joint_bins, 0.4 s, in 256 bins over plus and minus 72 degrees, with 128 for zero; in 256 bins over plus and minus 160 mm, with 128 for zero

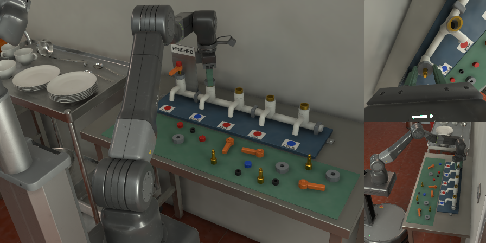R joints -20 60 42 0 77 74, 733 180 112, 0 0 -100, -80 -59 0, 38. Torso joints 452. Base. Camera -482 -611 894, 66 51 -55, 56 -82 -9

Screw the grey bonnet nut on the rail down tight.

128 128 127 128 129 218 76 128 128 128 128
